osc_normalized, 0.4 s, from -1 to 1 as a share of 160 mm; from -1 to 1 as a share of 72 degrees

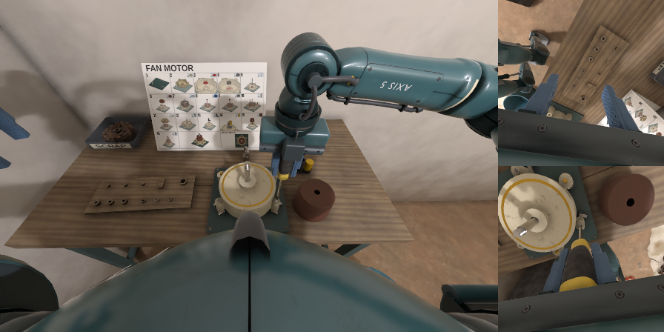R 346 -76 195, 0 -1 -100, -9 -100 1, 29. L 311 390 298, 1 0 -100, 94 34 1, 62. Base. Head 0 50. Camera 106 0 493, 64 0 -77, 0 -100 0

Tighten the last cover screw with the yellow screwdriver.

[-0.001, -0.007, -0.015, 0.006, 0.003, 0.437, 0.99, 0.000, 0.000, 0.000, 0.000, 0.000, 0.000, -0.12, 0.000, 0.000, 0.000, 0.000, 0.000]
